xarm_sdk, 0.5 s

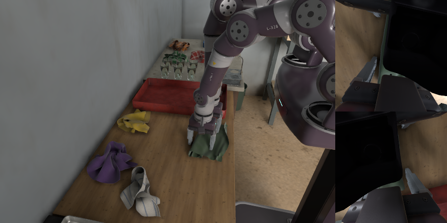R 370 -111 794, 1 0 -100, 99 -11 1, 78. L 384 5 794, 0 -1 -100, -99 12 0, 78. Base. Camera 319 734 1419, 22 -81 -55, -97 -26 -2
right.set_servo_cartesian([370.1, -111.3, 793.9, 179.5, -0.1, 83.5])
right.set_gripper_position(703)
left.set_servo_cartesian([384.1, 5.3, 794.1, -179.8, -0.5, -97.1])
left.set_gripper_position(705)
base.move(0.0, 0.0, 0.0)

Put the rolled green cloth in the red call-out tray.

right.set_servo_cartesian([369.5, -111.1, 794.4, 179.5, -0.1, 83.5])
right.set_gripper_position(595)
left.set_servo_cartesian([383.9, 5.6, 794.1, -179.6, -0.2, -97.1])
left.set_gripper_position(596)
base.move(0.1, -0.1, 0.0)
